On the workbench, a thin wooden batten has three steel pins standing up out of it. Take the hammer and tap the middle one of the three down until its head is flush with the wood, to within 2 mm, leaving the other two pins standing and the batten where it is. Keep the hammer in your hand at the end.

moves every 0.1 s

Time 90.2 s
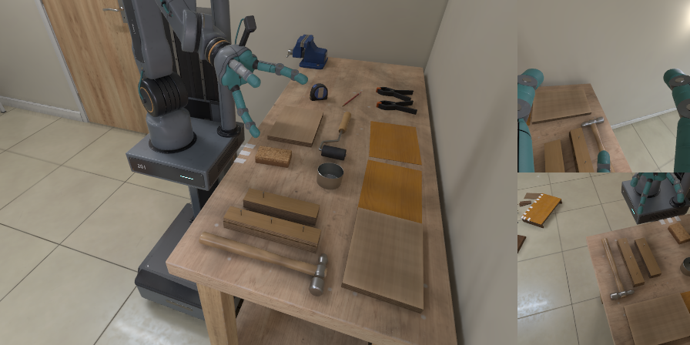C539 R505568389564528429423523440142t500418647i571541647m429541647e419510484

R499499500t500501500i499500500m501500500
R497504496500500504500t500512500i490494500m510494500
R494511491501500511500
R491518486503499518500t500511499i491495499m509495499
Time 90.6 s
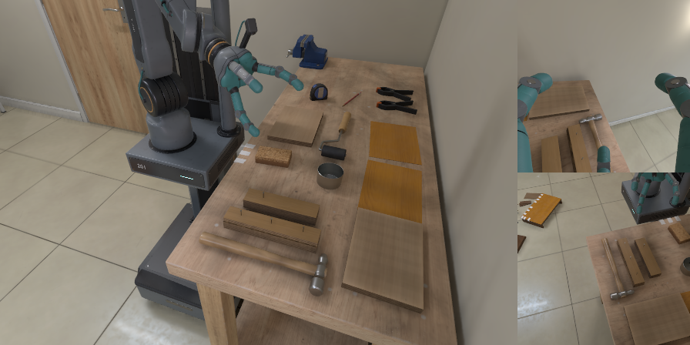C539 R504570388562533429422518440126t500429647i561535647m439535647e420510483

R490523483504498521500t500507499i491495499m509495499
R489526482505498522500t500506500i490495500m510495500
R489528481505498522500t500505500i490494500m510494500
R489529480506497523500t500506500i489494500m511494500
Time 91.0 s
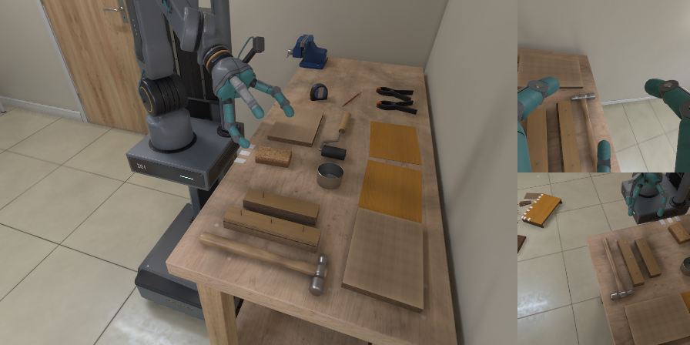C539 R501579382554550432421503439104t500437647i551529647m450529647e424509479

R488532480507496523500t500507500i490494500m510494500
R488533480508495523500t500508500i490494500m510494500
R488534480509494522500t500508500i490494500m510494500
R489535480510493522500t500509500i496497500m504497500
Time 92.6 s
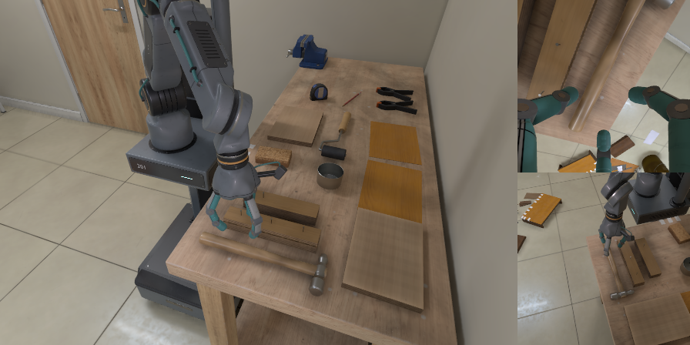C539 R490628363507599487460491409066t500459647i535520647m465520647e451526431

R497533495512493507500
R498528497508496505500
R498523498505498503500
R499516499
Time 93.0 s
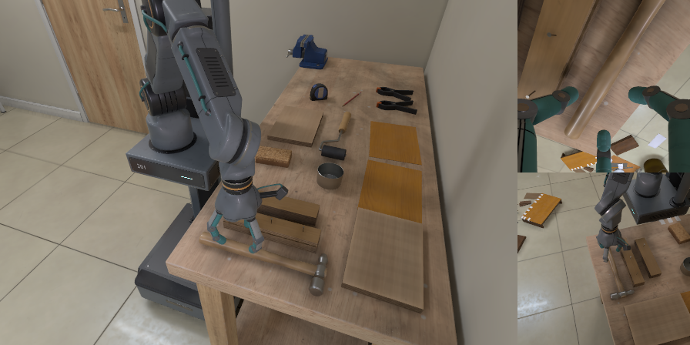C539 R489639362500600499466499406066t500459647i535520647m465520647e456534422

R499509500
hold
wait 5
R499498501
hold
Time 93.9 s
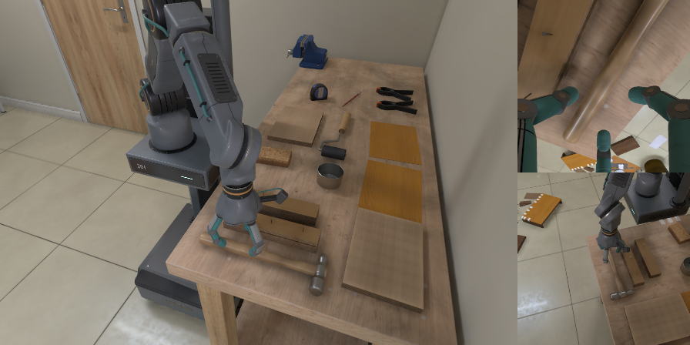C539 R489640362500600500466500406066t500459647i535520647m465520647e456536421

hold
hold
R498500500
R496507499
R494516498
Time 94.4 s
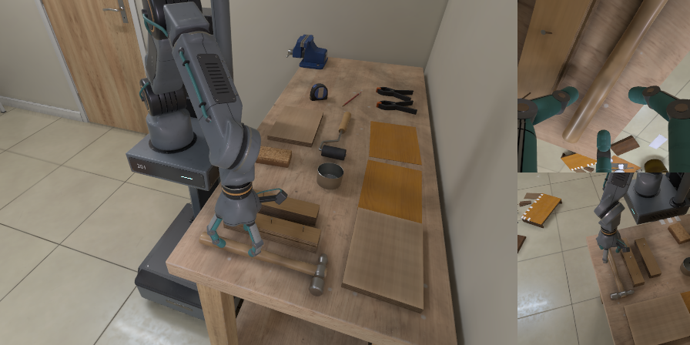C539 R488641362500600500466500406066t500459647i535520647m465520647e456536421

R494523498
R496524499
R497520498500499500500
R498514495500497500500
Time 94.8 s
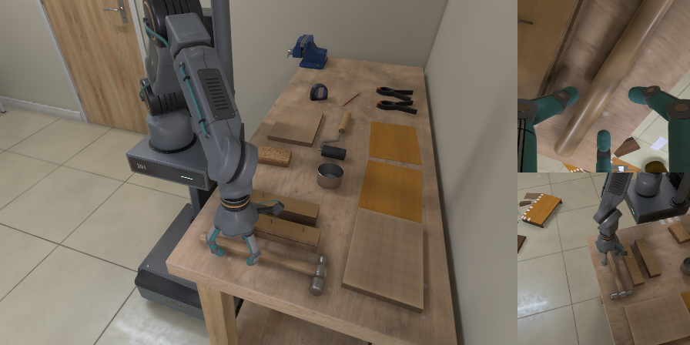C539 R487648361500600500467500406066t500459647i535520647m465520647e457539417

R496507484499492500500
R494503474498486500500
R494499468495482501500
R495497466493480501500
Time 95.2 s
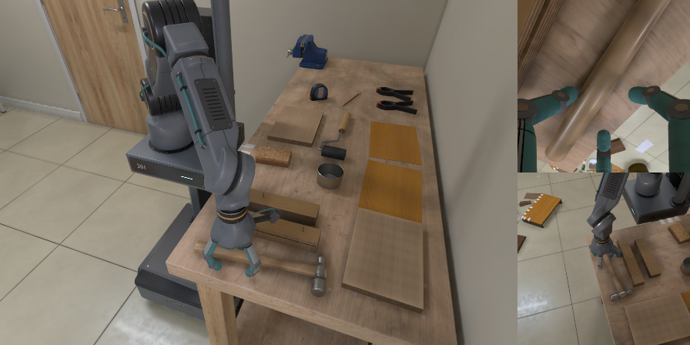C539 R486650355500600498478498402066t500458647i535520647m465520647e457542414

R498496468491479501500
R500495469490480501500t500502500
R501495469489480500500t500502499
R503495470489480500500
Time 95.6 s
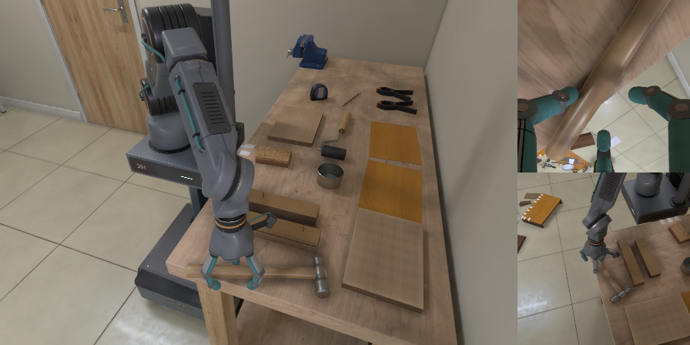C539 R486649343501599487503487401066t500459647i535520647m465520647e457544411

R504496470489480499500t500502499
R506496470490480499500
R508496471490480498500
R509496472490480497500t500501500
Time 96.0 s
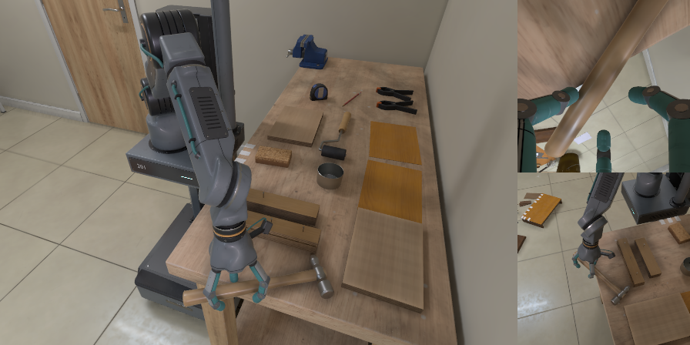C539 R488648333506597477524476406065t500459646i535520647m465520647e456546409

R511496473490480496500
R511498474490481496500
R509507480493486497500
R506518487
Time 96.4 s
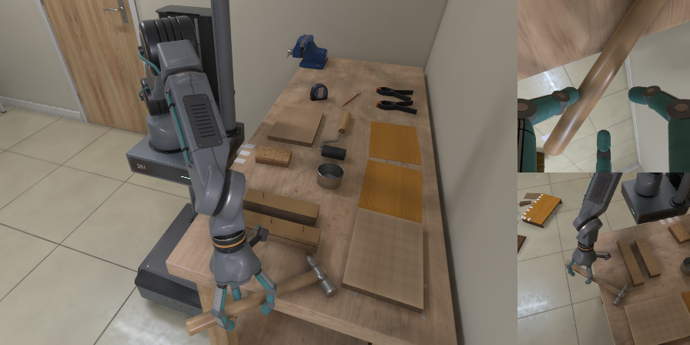C539 R492648325514594470541467415066t500459646i535520647m465520647e455549407

R505531490
R505537489t500501501
R504530492
Rt500499500
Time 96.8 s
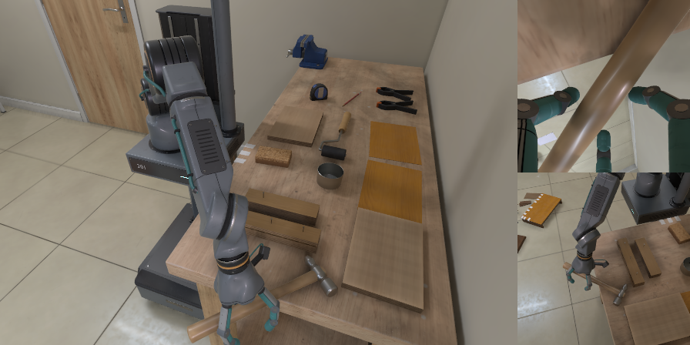C539 R493658322515594470542467415065t500460647i535520647m465520647e457556402

hold
hold
hold
hold
Rt500519501i488493500m512493500
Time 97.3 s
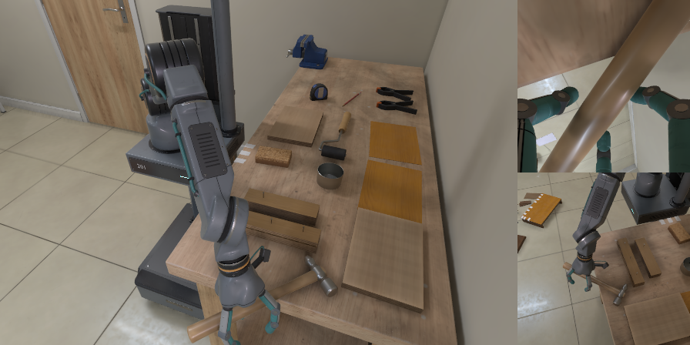C539 R494660322515594470542466416065t500459646i535520647m465520647e458557402

Rt500518502
Rt500526495
Rt500528490
Rt500527488
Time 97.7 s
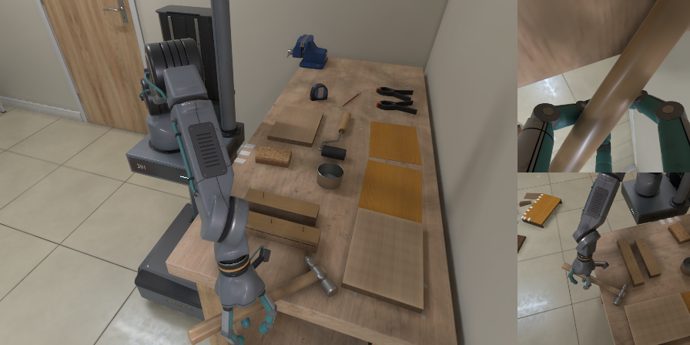C539 R494660322515594470542466416026t500492641i524514647m476514647e458557402

Rt500523488
Rt500520489
Rt500518491
Rt500515493
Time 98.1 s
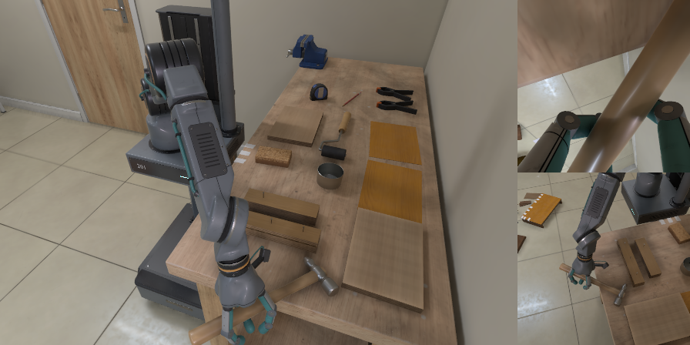C539 R494660322515594470542466416031t500516631i523513647m477514647e458557402

Rt500514489m501498500
Rt500508489
Rt500495500m500494499
Rt500487506m501492499
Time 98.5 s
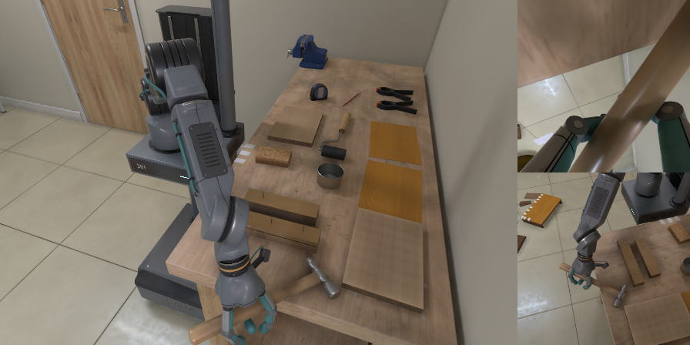C539 R494660322515594469542466416032t500519626i523513647m477513647e458557402

Rt500487506m501492499
R497490504503500502500t500487505m501498500
R494477511509500505500t500487504m500503500
R493462520512503506500t500493501m500505501
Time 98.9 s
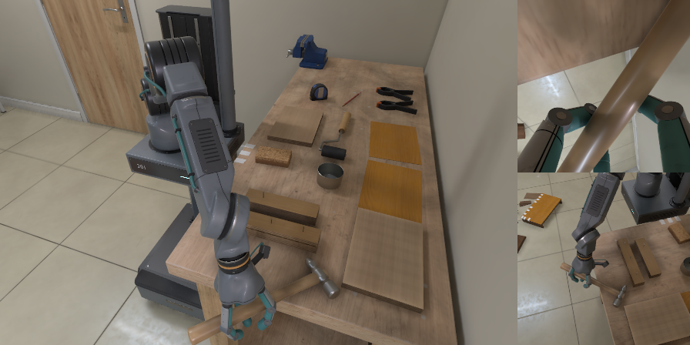C539 R493656324513596474543471414019t500501634i523513647m478510646e457557402

R494452529512507506500t500502496
R497448538506512504500
R502448544498515503500m499501500
R506453546491515502500
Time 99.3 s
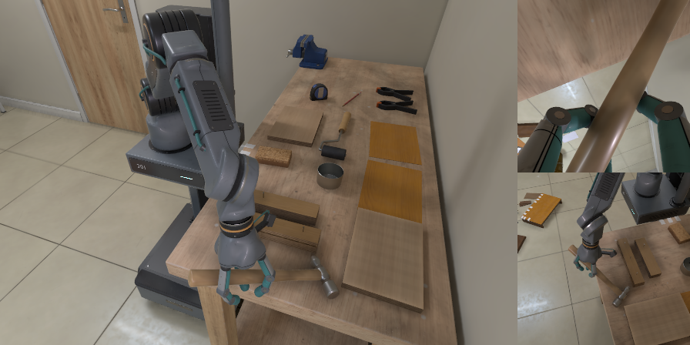C539 R492641335505597478533477408022t500505630i523513647m477513647e457546410

R510460545485513501500
R510469541480510500500
R509478536478507500500t500500498
R509484531477503501500
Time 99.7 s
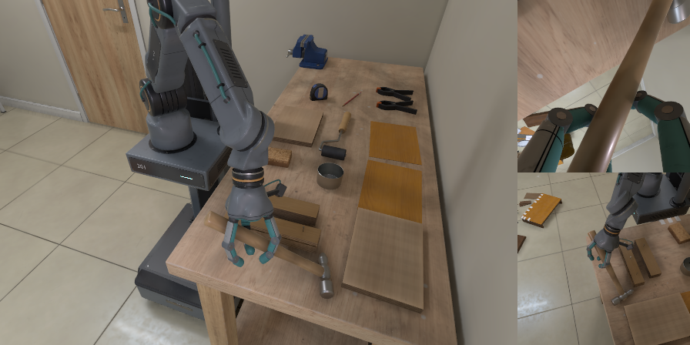C539 R495631347501590457523458412023t500505629i523514647m477513647e458532426

R509488527477500503500
R510490523477497504500t500500498
R510491520478495506500
R509491516478493507500
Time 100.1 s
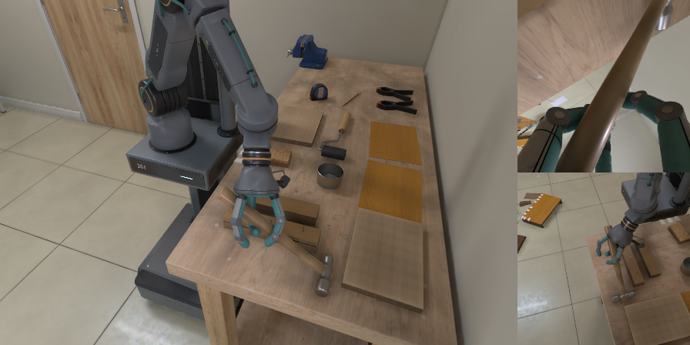C539 R497628353498579439527442423023t500504627i523513647m477513647e460527436

R509492512479491508500t500500499
R508492509480490509500t500500498
R507492506481488509500
R506493504481487509500
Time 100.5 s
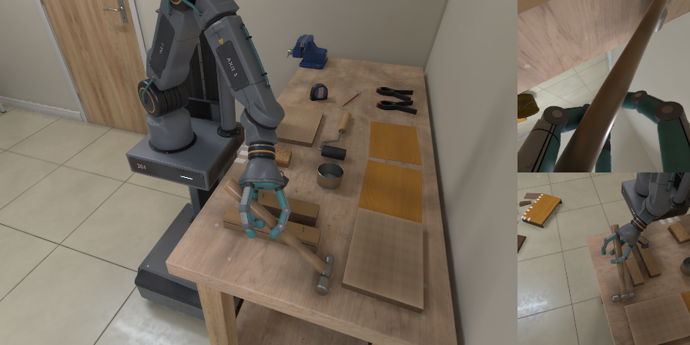C539 R500626356499562422542429443022t500503626i523513647m477513647e464527440

R505493503482486509500
R505493502483485509500
R504494501484485509500
R503495500486487508500
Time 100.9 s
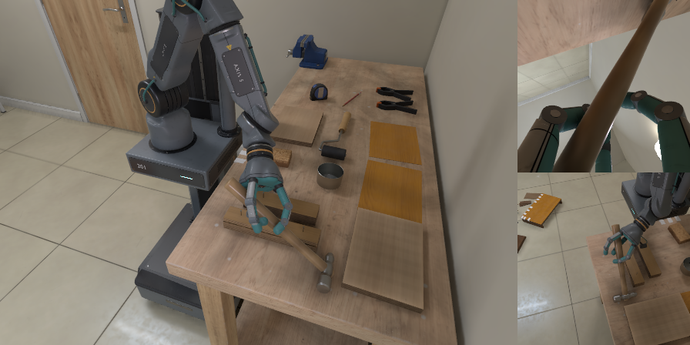C539 R502624356505549413555426462021t500502627i523513647m477513647e466528440

R502497501491491505500
R501497501
hold
hold
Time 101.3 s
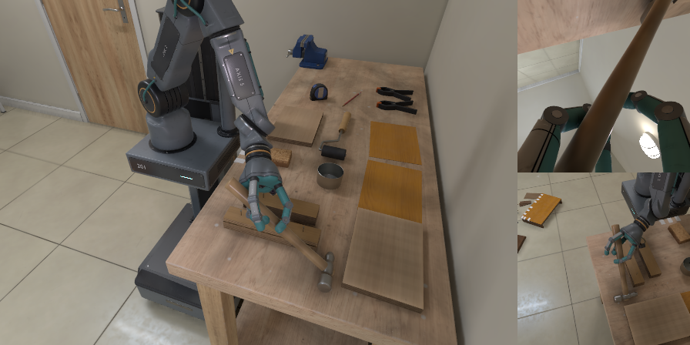C539 R503623356509542410561426472022t500503626i523513647m477513647e467529440

hold
Ri492495500m508496500
R499499500i489494500m511494500
Ri490494500
hold
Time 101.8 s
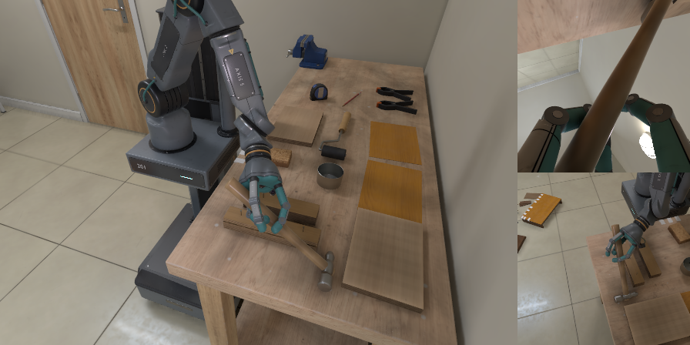C539 R503623356509542410561426472011t500503626i516509647m484509647e467529439

hold
hold
hold
hold
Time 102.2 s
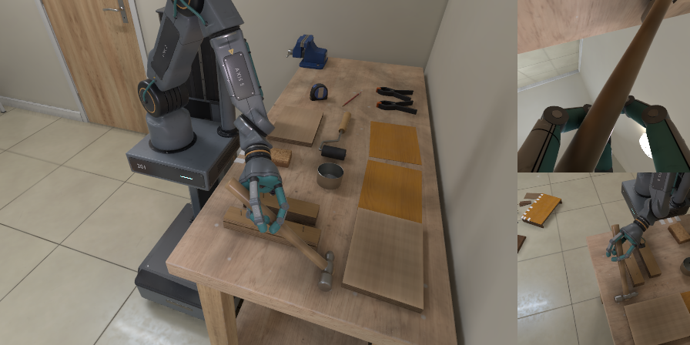C539 R502623356509542410561426472005t500503626i512507647m488507647e467529439

hold
Rt500487510
Rt500488513
Rt500490514
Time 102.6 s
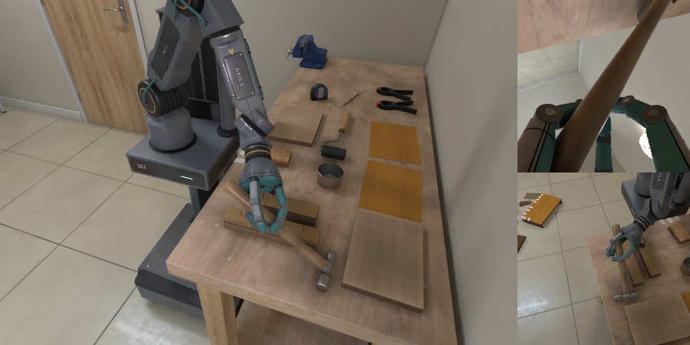C539 R503623356509542410561426472007t500494634i512507647m488507647e467529439

Rt500501508
Rt500510504
Rt500510503
Rt500515497
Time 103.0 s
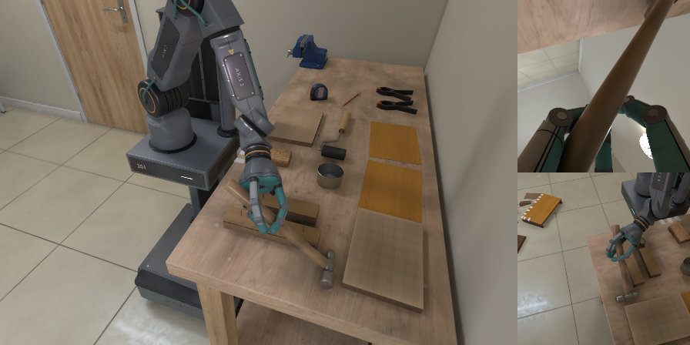C539 R502623356509542410561426472005t500496645i512507647m488507647e467529439

Rt500511497
Rt500505497
Rt500495499
Rt500490498
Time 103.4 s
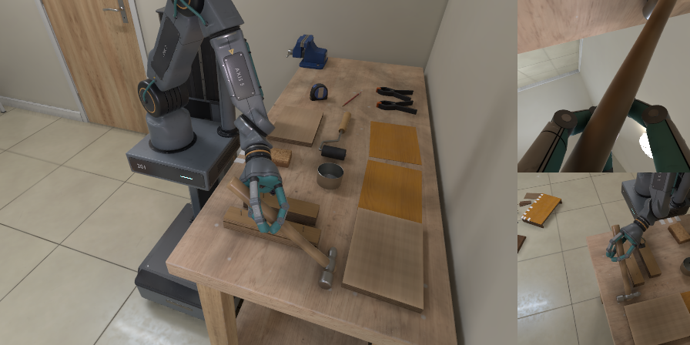C539 R503623356509542410561426472005t500501644i513508647m487508647e467529439

Rt500491496
Rt500489498
Rt500490501
Rt500512496
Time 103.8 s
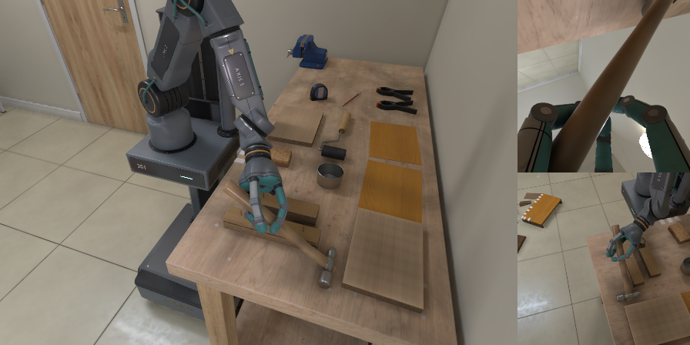C539 R503623356510542410561426472012t500487642i512507647m488507647e467529439

Rt500518494
Rt500517493
hold
hold
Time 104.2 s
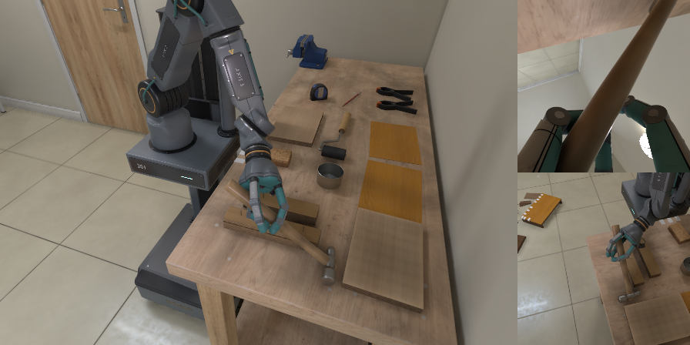C539 R502623356509542410562426472005t500502637i512507647m488507647e467529439

hold
hold
hold
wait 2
Ri510506500m489506500
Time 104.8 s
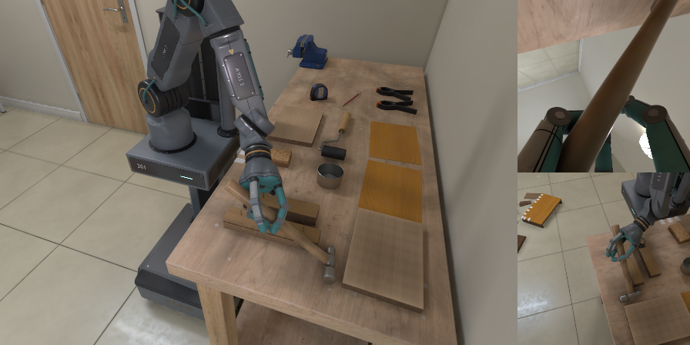C539 R502623356509542410562426472006t500503636i513507647m487507647e467529439

hold
hold
hold
hold
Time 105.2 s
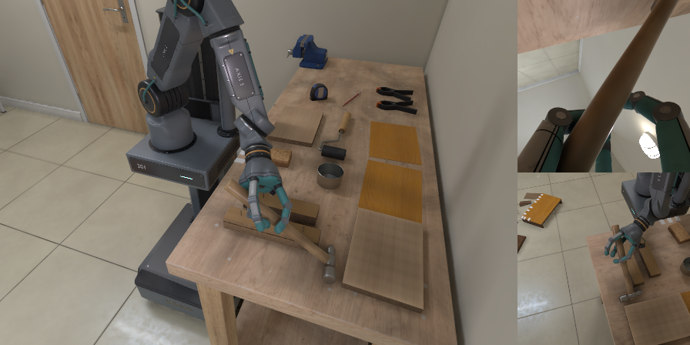C539 R502623356509542410562426472021t500504636i522513647m477513647e467529439

hold
hold
hold
hold
Rt500510491
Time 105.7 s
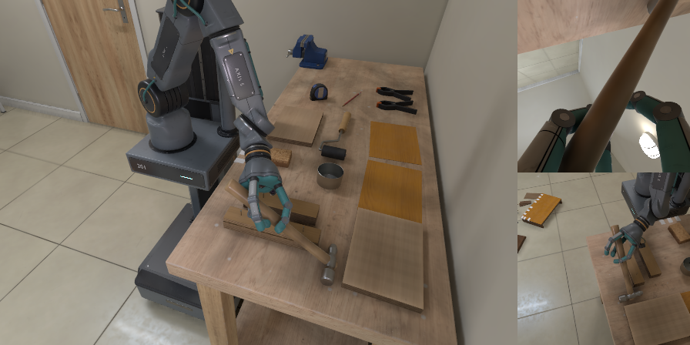C539 R503623356510542410561426472023t500505635i522513647m477513647e467529439

Rt500514488
Rt500516485
Rt500513486
Rt500508489
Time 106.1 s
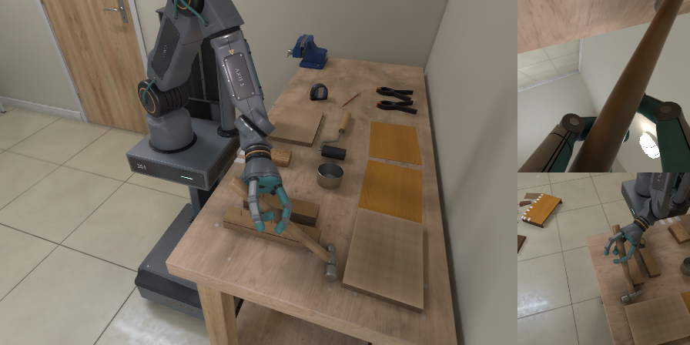C539 R502623356509542410561426472033t500520622i522513647m477513647e467529439

Rt500500496
Rt500489505
Rt500488506
Rt500488505
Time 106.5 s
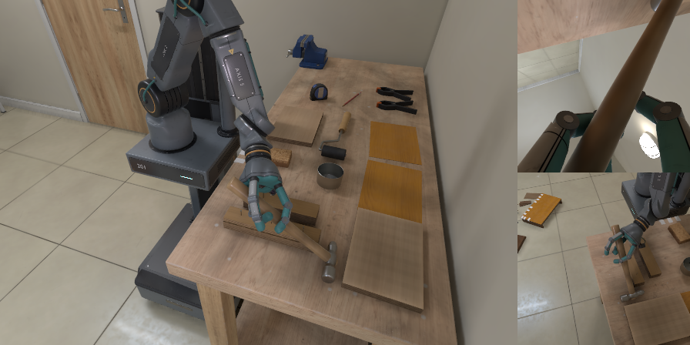C539 R503623356509542410561426472027t500512622i522513647m477513647e467529439

Rt500488504
Rt500494500
Rt500501496
hold
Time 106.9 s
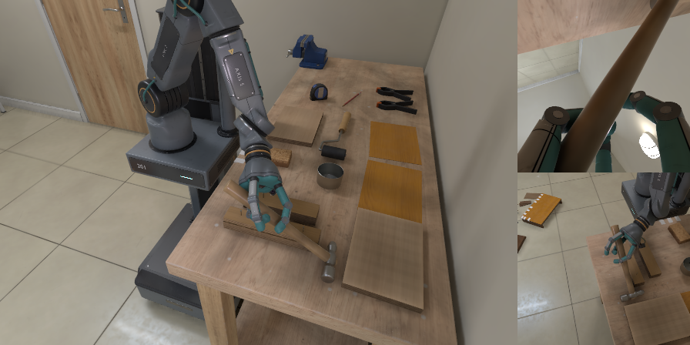C539 R503623356510542410561426472022t500505623i522513647m477513647e467529439

hold
Rt500495504
Rt500498504
Rt500502504
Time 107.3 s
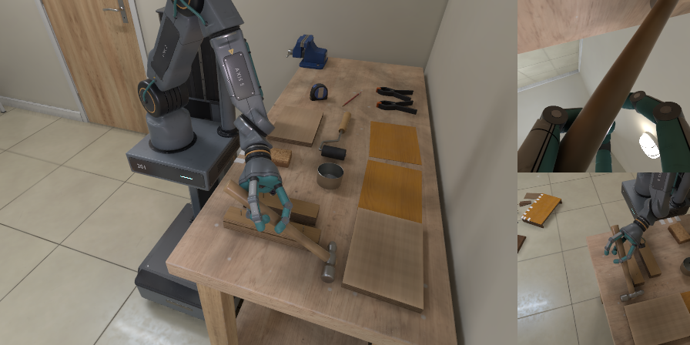C539 R503623356510542410561426472022t500504625i522513647m477513647e467529439

Rt500509501
Rt500513498
Rt500513497
hold
